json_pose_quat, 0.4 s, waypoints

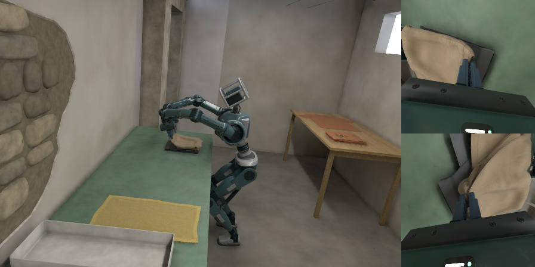R 496 -25 111, -33 6 -94, -94 2 33, 7. L 505 118 109, -33 -3 -94, 94 -5 -33, 3. Base. Camera 299 2254 866, -1 -95 -31, -99 -2 10
{"right": {"position": [0.496, -0.025, 0.111], "rotation": [0.098, 0.686, -0.707, -0.140], "gripper": 0.007}, "left": {"position": [0.505, 0.118, 0.109], "rotation": [0.105, -0.710, -0.683, 0.134], "gripper": 0.003}, "base": [0.000, 0.000, 0.000]}

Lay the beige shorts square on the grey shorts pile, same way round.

{"right": {"position": [0.499, -0.026, 0.107], "rotation": [0.098, 0.686, -0.707, -0.142]}, "left": {"position": [0.508, 0.118, 0.105], "rotation": [0.107, -0.710, -0.683, 0.134], "gripper": 0.000}}
